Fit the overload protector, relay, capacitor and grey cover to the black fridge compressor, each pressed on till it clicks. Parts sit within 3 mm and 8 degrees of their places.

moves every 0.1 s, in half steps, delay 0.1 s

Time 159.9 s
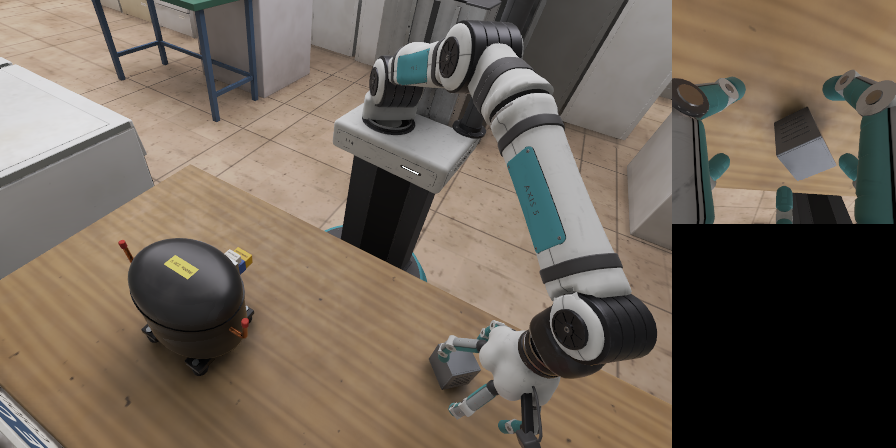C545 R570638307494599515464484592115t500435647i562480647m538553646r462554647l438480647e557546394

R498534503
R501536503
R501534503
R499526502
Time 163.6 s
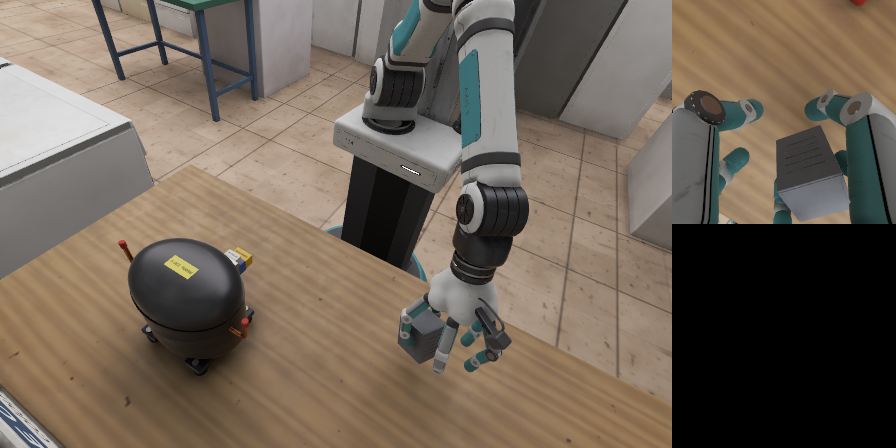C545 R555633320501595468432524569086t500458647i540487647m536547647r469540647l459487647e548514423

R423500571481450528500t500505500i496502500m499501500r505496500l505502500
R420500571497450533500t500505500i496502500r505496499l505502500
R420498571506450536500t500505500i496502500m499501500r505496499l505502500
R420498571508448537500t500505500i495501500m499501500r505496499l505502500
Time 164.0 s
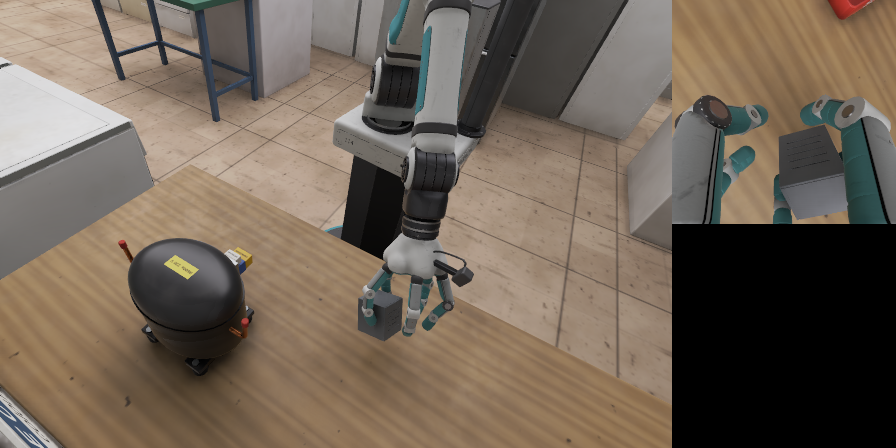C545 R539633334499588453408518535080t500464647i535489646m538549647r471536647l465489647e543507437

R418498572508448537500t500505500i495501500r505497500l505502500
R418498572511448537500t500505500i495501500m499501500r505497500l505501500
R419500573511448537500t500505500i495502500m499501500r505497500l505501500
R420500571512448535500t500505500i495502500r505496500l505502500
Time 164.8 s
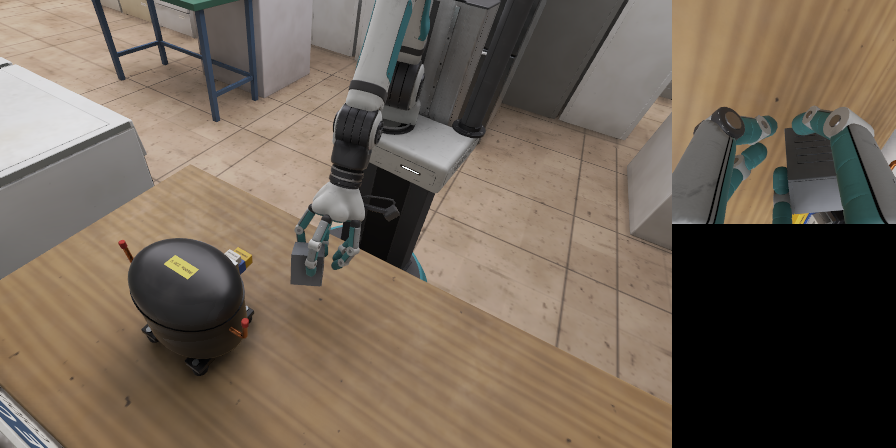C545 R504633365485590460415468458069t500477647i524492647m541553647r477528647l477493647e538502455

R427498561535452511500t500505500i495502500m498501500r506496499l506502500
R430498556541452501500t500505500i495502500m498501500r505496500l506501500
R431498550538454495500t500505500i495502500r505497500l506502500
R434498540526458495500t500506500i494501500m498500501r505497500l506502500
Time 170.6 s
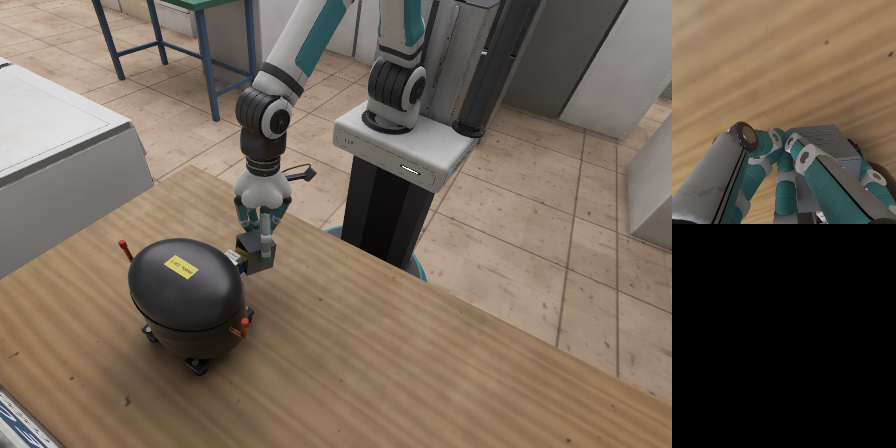C545 R472634378495599489460488409047t500491645i507501650m544558647r496510650l491499649e524506446

Rl503503497
Rt500489500i506497499m478471504r503501496l491499500
Rt500488500i513494494m458445495r502502495l490499496
Rt500487500i519493492m453438487r498508495l485498498
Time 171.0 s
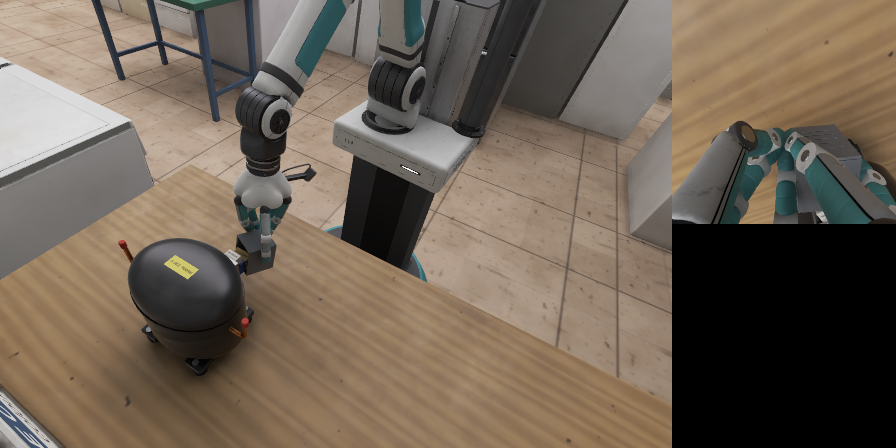C545 R472634378495599489460488409047t500488645i507499650m543557648r495510649l490498649e524506446

Rt500494500i521493495m455443481r501513497
Rt500499500i507498501m458451477r508516498l497503498
Rt500502501i498501504m458463475r519515499
Ri493503504m459473475r526510498l505501499
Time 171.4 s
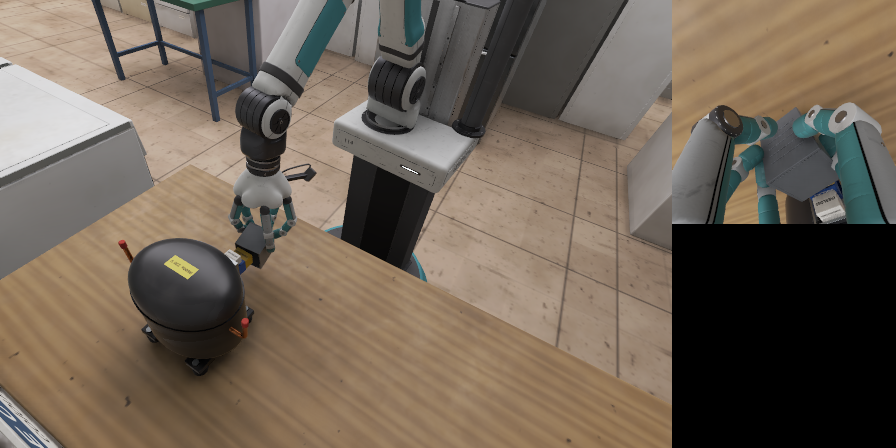C545 R472634378495599490460489409046t500477645i525492644m527512650r463514646l473495647e524506446

Rm464484477r534504497
Rt500501500i497503500m467489478r539500495l504500500
Rt500501500m470492481r544496493
Rm471495483r549493491l504499500
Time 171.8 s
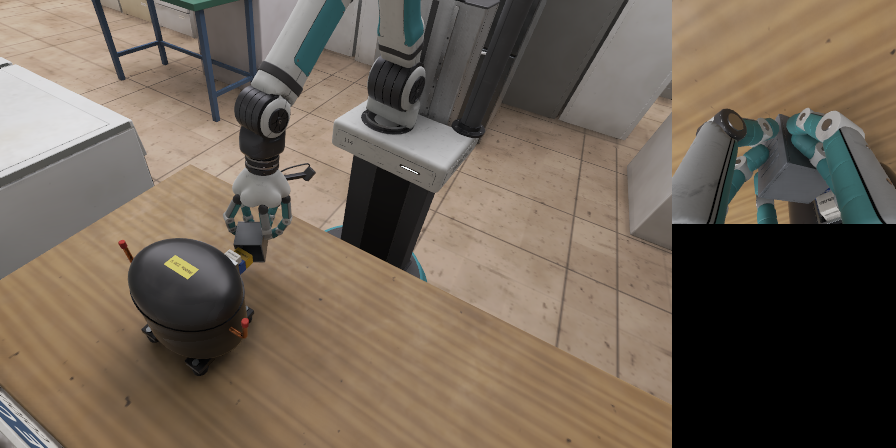C545 R472634378495599490459488409042t500479646i520490648m516501643r456522648l477495647e524506446

Rt500501500i499505499m471498484r553490488l505499499
Rm471500485r557488485l506500498
Rm470501486r560486482l505500498
Rm469503487r562484478l505501498
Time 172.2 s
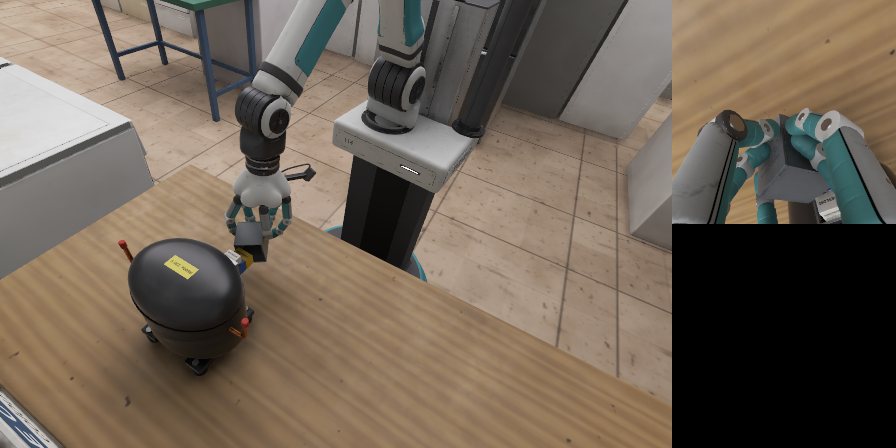C545 R472634378495599490459488409041t500480646i519490648m516502642r456522649l480493647e524506446

Rt500501500i499504499m468504487r565483475l504501499
Rt500498501i502503499m467508489r565485473l499500500
Rm464509488r564486471
Rt500497500i500502499m462511489r562487471l495500501
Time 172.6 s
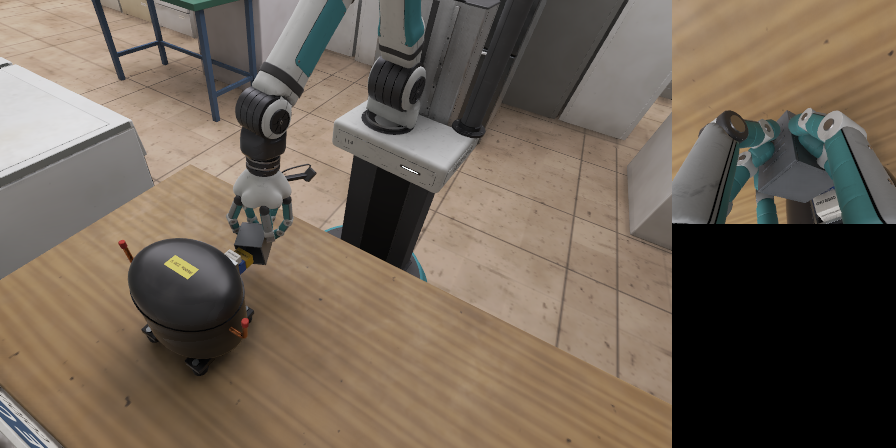C545 R472634378495599489460488409041t500480646i523492648m524504643r461515648l485493646e524506446

Rt500497500i498501498m459512488r559491472l493500501
Ri495499497m456512487l493500501
Ri492498496m454510486l493501500
Rt500498500i496498498m453505485r552501478l492502501
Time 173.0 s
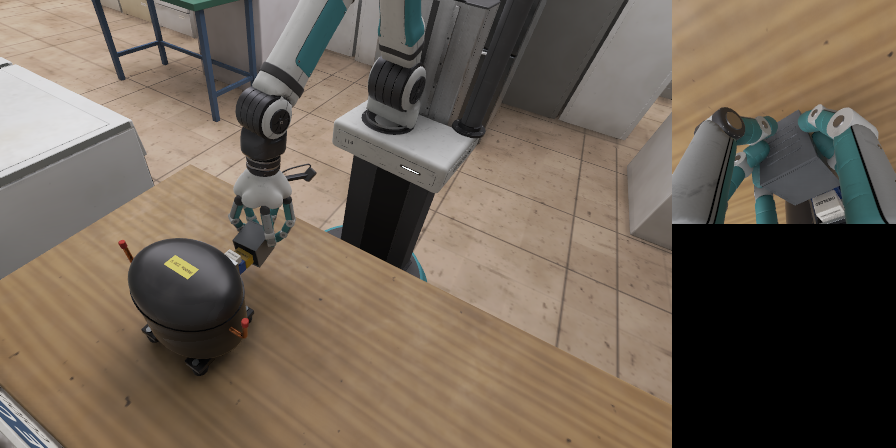C545 R472634378495599489460488409044t500476647i527493648m531517647r469504643l481490646e524506446

R499498502t500497500i502499500m452502484r549505480l489502502
Ri503499501m451501483r548507482l488502503
Rm451499482r547508483l488503503
Rt500497500i503499501r545511486l489504502
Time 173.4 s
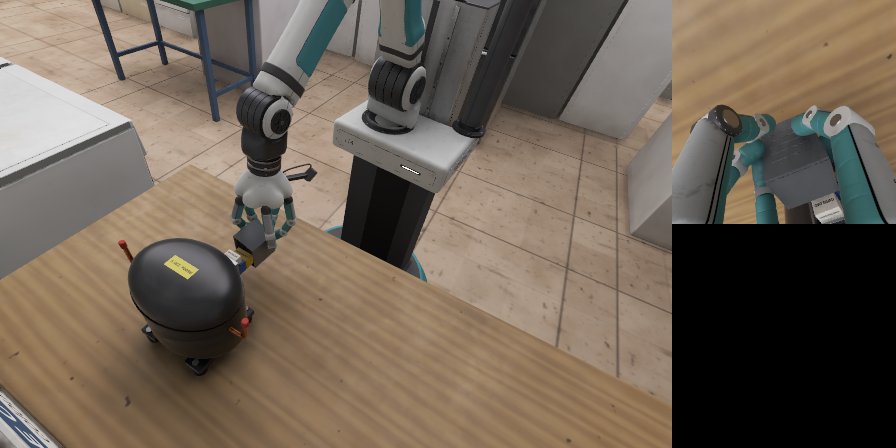C545 R473634378496599490461489409046t500473647i525492646m533521647r473501640l477487645e524506446

Rt500497500i503499500m450498481r542515489l496504500
Rm450497480r541518490l501503499
Rm450496480r540519492
Rt500497500i503499500m451497480r539522494l502501499
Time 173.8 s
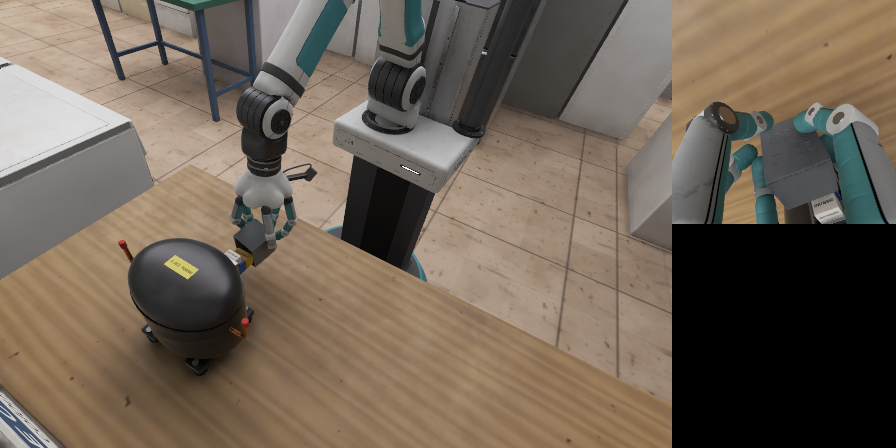C545 R473634378496599489461489409048t500470647i528491646m533521647r473502639l467489647e524506446

Rr539523495
Ri503499500r540522495l499500500
Rr543520494
Ri501500500r546517493
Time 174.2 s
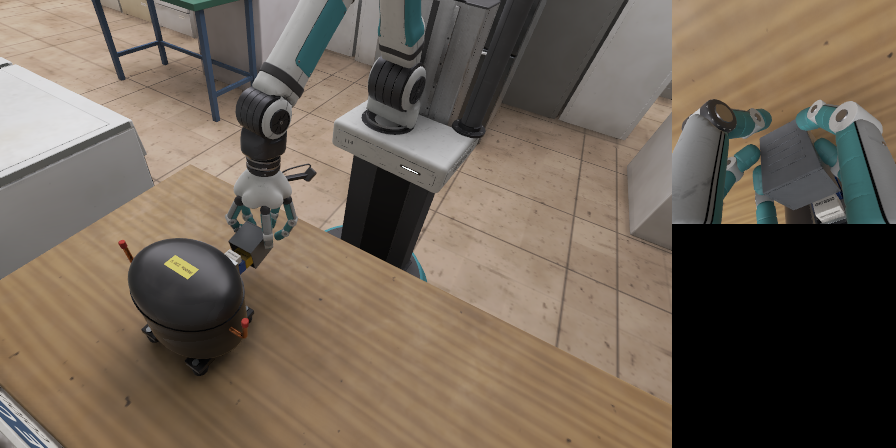C545 R473634378495599489461489409054t500468647i530490646m526522645r463513643l470490646e524506446

Rm459496482r548513493
Rm461495483r550511492
Rr551509492
Rm461495484r552508491
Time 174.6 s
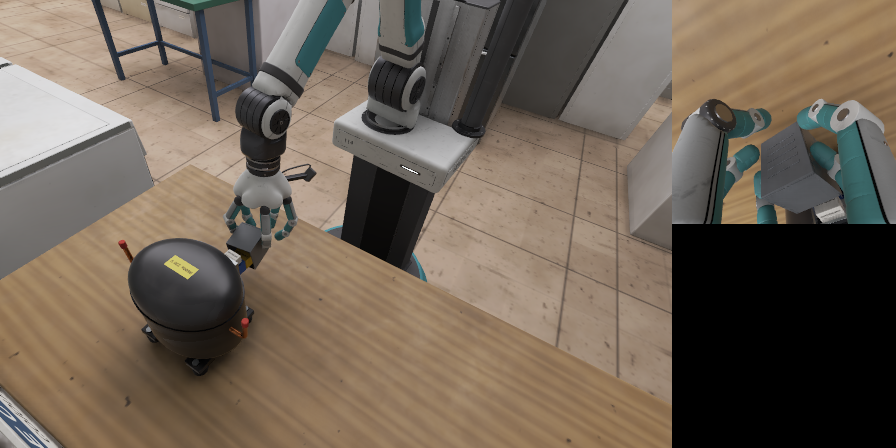C545 R472634378495599490461489409057t500468647i531490646m522523645r459519645l469490646e524506446

R502498501499502502500r553506490
R505498499494508506500m461496484r554505489
R509498496489512507500m461496485r554504489
R510498494488514509500m461496485r555504488
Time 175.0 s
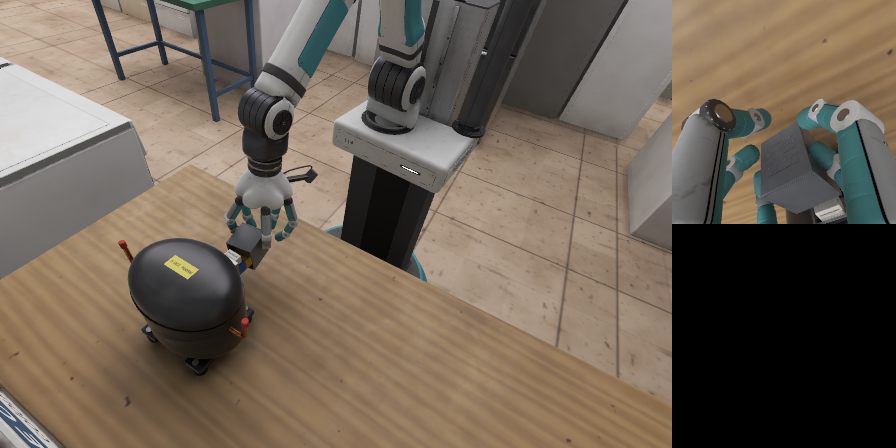C545 R473634377493599488459486410057t500468647i531490646m522523645r459519645l469490646e525506446

R507498492489514507500r555504488
R504498489490510506500m460495484r554504488
R500498488492508505500r553505487
R494498487
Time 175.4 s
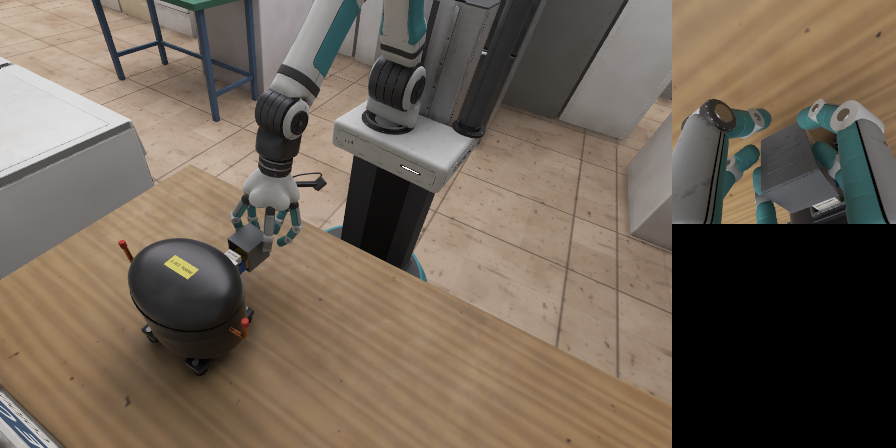C545 R475634375487597481451477416056t500468647i531490646m524525647r462514644l469490646e528505448

R492498486m459493482
R491498488
R493498491r551509488
R495498497m458491481
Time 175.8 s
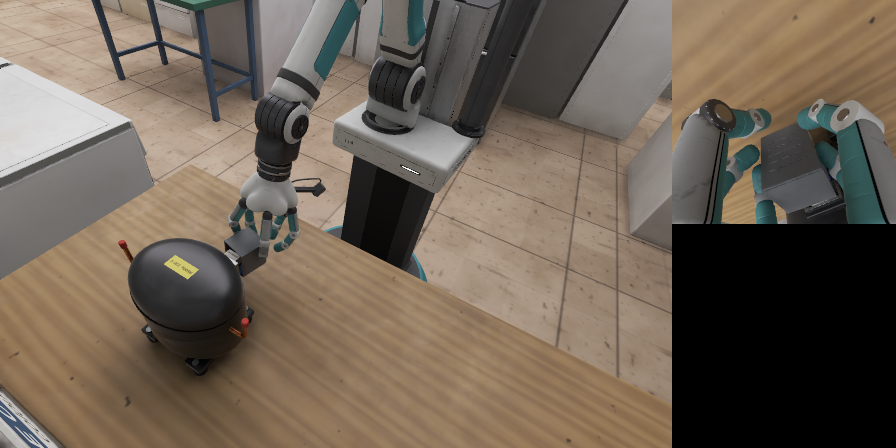C545 R473634371485597480450475417055t500468647i531490646m525527648r464511643l469490646e527506446

Rm458491480r550510489
Rm458490480r550511489
Rm458490479r549511489
R498498503499496502500r549512489
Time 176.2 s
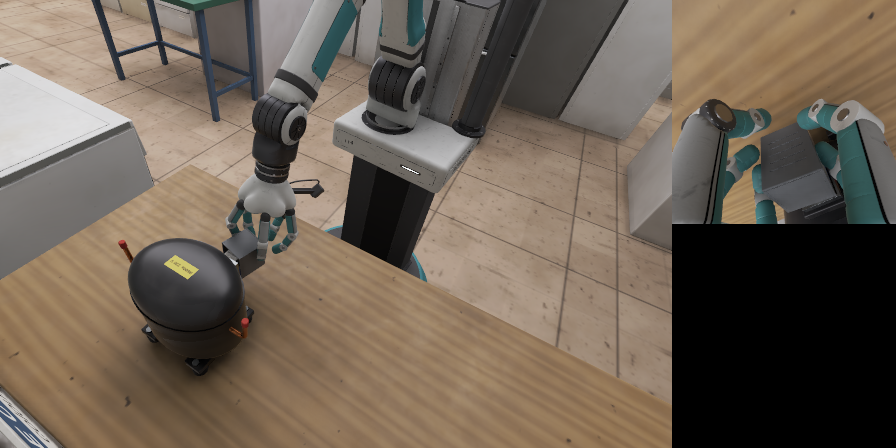C545 R473634370485597480450475417055t500468647i531490646m525527648r464511643l469490646e526506446

R497498505498488499500m457489479
R493496508498480499500m457488478
R491496507498478499500r548513490
R492496505498480499500m457487477
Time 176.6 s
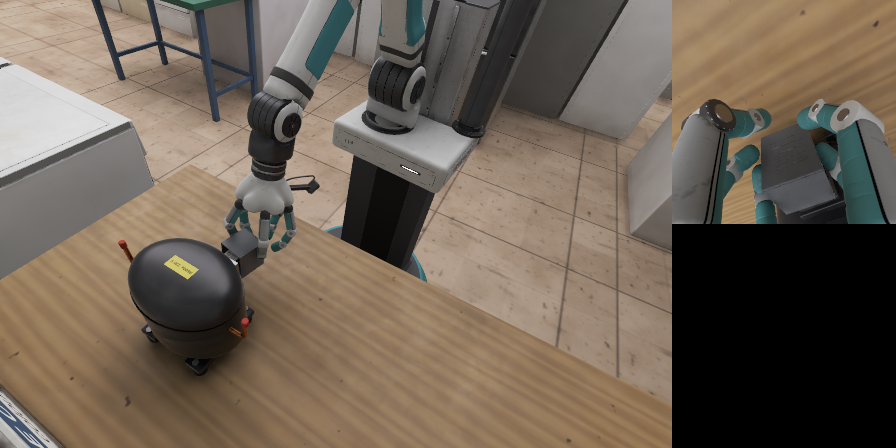C545 R472634371488597477459474412056t500468647i531490646m524528647r464511643l469490646e526506446

R493498503498482499500m457486477r548514491
R495498501498488499500m457486476
Rm457485476
R499496502
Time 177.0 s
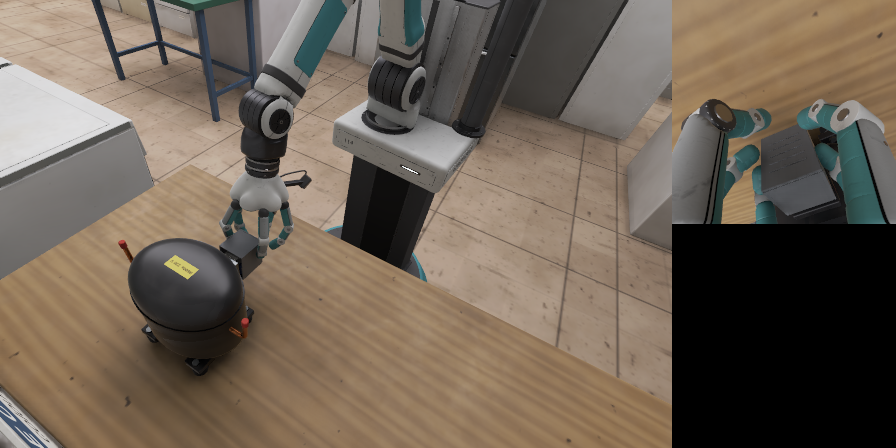C545 R470634371491597475469474409056t500468647i531490646m524528647r463512643l469490646e524506446

Rm457484475
Rm456484475r549513491
hold
R500498500503500499500m456483475
R501498498504498498500
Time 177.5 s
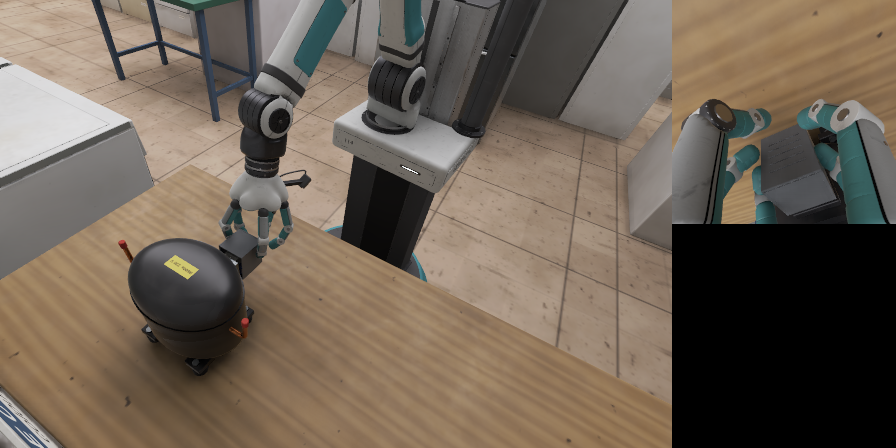C545 R470633371491597475469474409056t500468647i531490646m523528647r462513643l469490646e524506446

R499498497504498498500r549513492
R496500495
R494500494
R494498494r549513491
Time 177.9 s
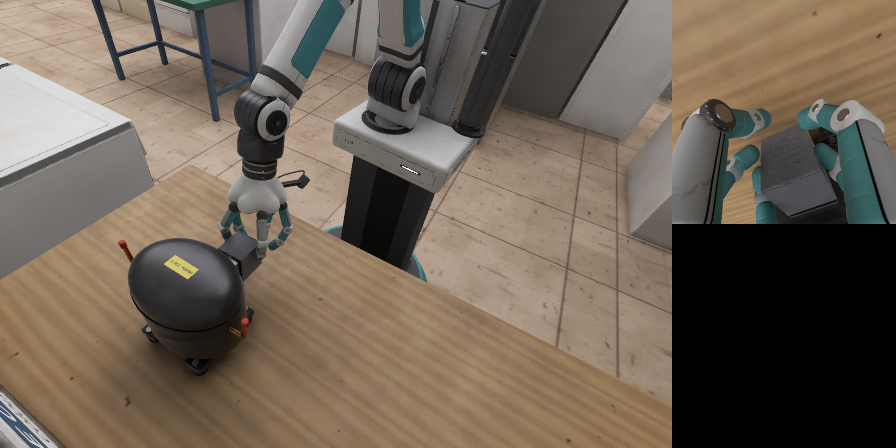C545 R470634370493597478470477408057t500468647i531490646m523527647r462513644l469490646e523507445

R495496492
R495498492
R496498495
Rr549513491
